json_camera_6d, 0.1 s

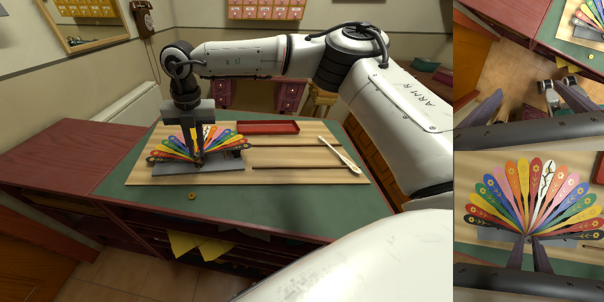R -93 3 494, 0 72 70, 100 -3 3, 19. L -408 46 153, 0 72 69, 91 -28 29, 128. Base. Head -24 44. Camera 430, 0 -72 -69
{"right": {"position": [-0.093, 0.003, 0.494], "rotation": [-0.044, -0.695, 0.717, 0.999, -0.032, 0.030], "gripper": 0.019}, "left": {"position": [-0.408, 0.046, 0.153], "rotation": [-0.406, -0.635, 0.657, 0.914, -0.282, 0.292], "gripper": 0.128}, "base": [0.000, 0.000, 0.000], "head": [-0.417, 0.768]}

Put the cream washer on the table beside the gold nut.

{"right": {"position": [-0.093, 0.000, 0.492], "rotation": [-0.044, -0.696, 0.717, 0.999, -0.032, 0.031], "gripper": 0.000}, "left": {"position": [-0.408, 0.046, 0.153], "rotation": [-0.406, -0.635, 0.657, 0.914, -0.282, 0.292], "gripper": 0.128}, "base": [0.000, 0.000, 0.000], "head": [-0.415, 0.767]}
